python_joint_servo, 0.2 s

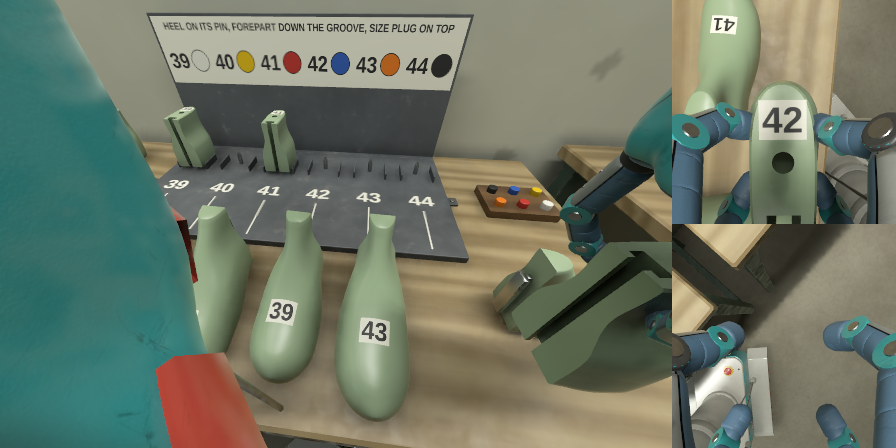R joints 81 89 -86 136 -107 67 29, 383 -325 225, 31 -1 -95, -72 -66 -23, 65, tips 0 -40 123, 39 0 123, 0 39 123, -39 0 123. L joints 100 31 -96 126 -114 61 38, 329 3 196, 27 -24 -93, 3 -97 26, 42, tips 0 27 122, 28 0 122, 0 -29 122, -29 0 122. Torso joints 513. Base. Head 51 43. Camera 128 64 312, 46 57 -68, 78 -63 0
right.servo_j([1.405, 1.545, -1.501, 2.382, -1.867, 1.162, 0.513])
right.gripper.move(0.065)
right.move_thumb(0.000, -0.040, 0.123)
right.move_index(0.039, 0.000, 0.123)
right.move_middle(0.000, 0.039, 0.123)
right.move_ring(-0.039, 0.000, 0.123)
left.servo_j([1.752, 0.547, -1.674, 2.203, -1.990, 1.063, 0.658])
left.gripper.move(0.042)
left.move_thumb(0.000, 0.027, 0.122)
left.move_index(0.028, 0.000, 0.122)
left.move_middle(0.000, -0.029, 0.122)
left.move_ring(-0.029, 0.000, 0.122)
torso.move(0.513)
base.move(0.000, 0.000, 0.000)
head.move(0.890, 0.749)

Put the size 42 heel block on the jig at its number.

right.servo_j([1.407, 1.545, -1.500, 2.383, -1.866, 1.165, 0.514])
right.gripper.move(0.066)
right.move_thumb(0.000, -0.039, 0.123)
right.move_index(0.040, 0.000, 0.123)
right.move_middle(0.000, 0.040, 0.123)
right.move_ring(-0.040, 0.000, 0.123)
left.servo_j([1.828, 0.682, -1.625, 2.281, -1.867, 1.091, 0.673])
left.gripper.move(0.028)
left.move_thumb(0.000, 0.000, 0.107)
left.move_index(-0.011, 0.000, 0.097)
left.move_middle(0.000, 0.011, 0.097)
left.move_ring(0.009, 0.000, 0.099)
torso.move(0.512)
